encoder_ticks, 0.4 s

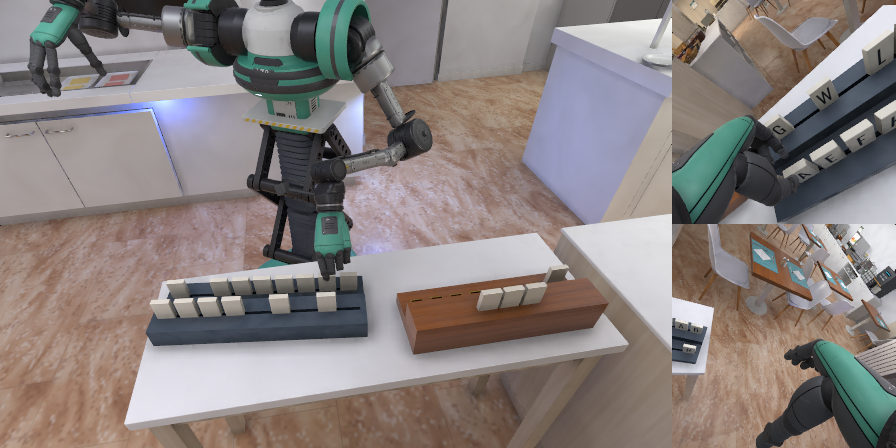R joints 109 62 -74 113 -99 92 -130, 462 -221 466, 0 0 -100, 100 0 0, 96, tips 15 -12 123, 21 106 124, 4 106 125, -13 107 122, -28 104 102. L joints 1 37 -7 116 12 -79 46, 453 324 93, 0 0 -100, -91 -42 0, 13, tips 15 -27 124, 15 -67 125, 7 -43 74, -10 -40 66, -22 -39 59. Torso joints 338. Base. Camera 985 608 731, -69 -33 -64, -40 92 -4
3292,2756,1206,3337,921,3095,564,96,15,-12,123,21,106,124,4,106,125,-13,107,122,-28,104,102,2057,2471,1968,3369,2181,1153,2566,13,15,-27,124,15,-67,125,7,-43,74,-10,-40,66,-22,-39,59,338,0,0,2048

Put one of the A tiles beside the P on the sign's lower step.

3292,2756,1206,3337,921,3095,564,96,15,-12,123,21,106,124,4,106,125,-13,107,122,-28,104,102,2061,2470,1967,3357,2182,1161,2563,13,15,-28,124,15,-66,125,7,-43,74,-10,-41,66,-21,-39,58,338,0,0,2048
